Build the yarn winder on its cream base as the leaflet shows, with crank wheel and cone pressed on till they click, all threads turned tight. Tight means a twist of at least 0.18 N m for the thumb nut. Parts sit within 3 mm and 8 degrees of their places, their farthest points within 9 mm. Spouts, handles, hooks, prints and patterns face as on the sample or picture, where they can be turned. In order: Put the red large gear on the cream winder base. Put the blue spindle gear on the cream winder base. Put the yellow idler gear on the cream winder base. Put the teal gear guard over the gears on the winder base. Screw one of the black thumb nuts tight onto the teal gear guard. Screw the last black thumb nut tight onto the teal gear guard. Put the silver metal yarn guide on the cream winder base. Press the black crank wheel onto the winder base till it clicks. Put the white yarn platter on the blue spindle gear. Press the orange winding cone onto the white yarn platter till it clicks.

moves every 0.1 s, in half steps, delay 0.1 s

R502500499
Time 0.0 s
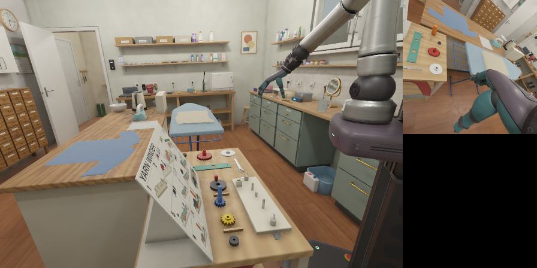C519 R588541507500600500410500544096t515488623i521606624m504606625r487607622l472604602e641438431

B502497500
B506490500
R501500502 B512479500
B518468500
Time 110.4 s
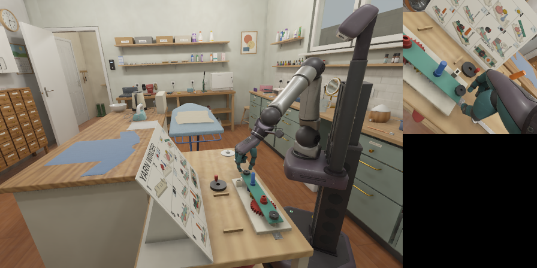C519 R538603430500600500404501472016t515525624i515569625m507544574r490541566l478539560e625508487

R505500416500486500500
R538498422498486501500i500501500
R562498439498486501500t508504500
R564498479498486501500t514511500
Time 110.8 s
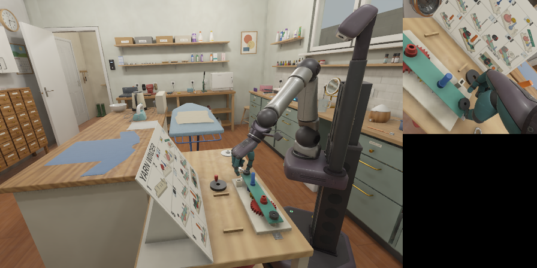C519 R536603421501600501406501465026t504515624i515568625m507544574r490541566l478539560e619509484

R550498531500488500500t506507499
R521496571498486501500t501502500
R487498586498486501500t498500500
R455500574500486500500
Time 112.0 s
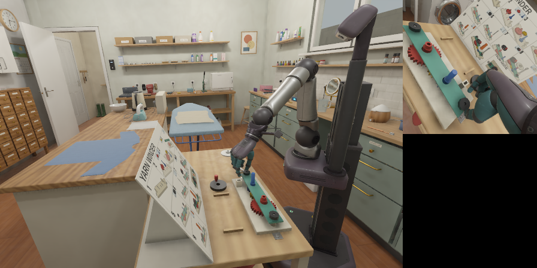C519 R536603421501600500417501445025t503516624i515568625m507544574r490541566l478539560e618509486

R544498539500488500500t507507500
R504498574500488500500t501501500
R470498580500486500500t498499500
R441500562500486500500
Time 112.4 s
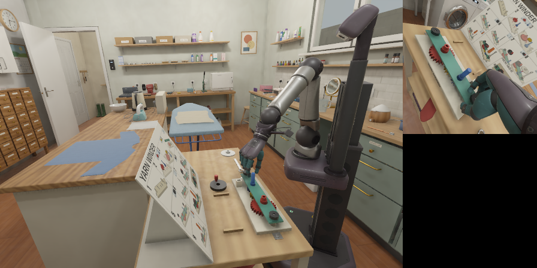C519 R544603422500600500421500439015t518526624i515568625m507544574r490541566l478539560e625508489

R424502544500488500500
R440502500500488500500i499489499
R466498457500486500500i500496499
R506498431500486500500i500499500
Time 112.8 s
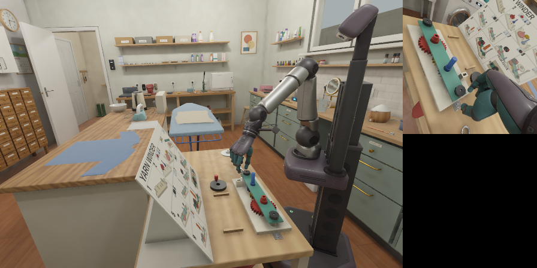C519 R535603429500600500426500433016t516525624i515569625m507544574r490541566l478539560e619508490

R543498427500486500500i500501500
R568498446498486501500
R582498466498486501500
R566498482t513511500
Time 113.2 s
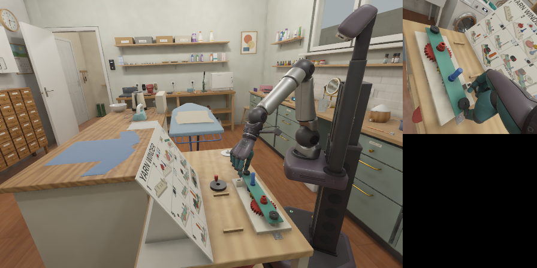C519 R536603421500600501430501428023t505518624i515568625m507544574r490541566l478539560e616509489

Rt506507500
Rt501502500
Rt499500500
R504498502t498499500
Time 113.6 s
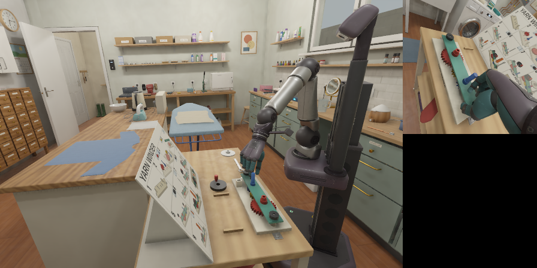C519 R545603417500600500434500425015t517526624i515569625m507544574r490541566l478539560e621508489

hold
R503498505
R503500529500496500500
R497500555500492500500
